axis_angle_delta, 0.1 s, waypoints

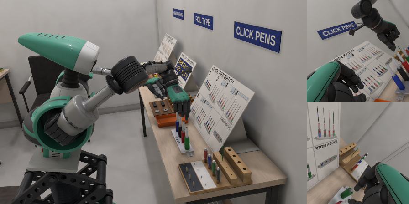R 545 -77 947, 3 -6 -100, 25 -96 7, 10, tips 15 28 124, 15 61 126, 6 44 71, -10 41 63, -22 40 57. L 503 195 939, 44 -52 -74, -56 48 -67, 8, tips 15 -35 125, 21 -58 125, 4 -59 126, -12 -59 122, -28 -61 110. Base. Camera 301 -1034 1446, 11 91 -40, 98 -16 -8

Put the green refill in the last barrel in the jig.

right position: 1.5 -3.4 1.1; rotation: 0.10 -0.02 1.00 0.3; gripper: 1.9; thumb: 0.1 -0.4 0.0; index: -0.1 0.9 0.0; middle: 0.0 0.0 0.3; ring: 0.0 -0.1 0.3; little: 0.1 -0.1 0.2
left position: 0.0 0.0 0.0; rotation: 0.88 0.47 -0.05 0.4; thumb: 0.0 0.0 0.0; index: 0.0 0.1 0.1; middle: 0.0 0.0 0.0; ring: 0.0 0.0 0.0; little: 0.0 0.0 0.0
base: 0.0 0.0 0.0
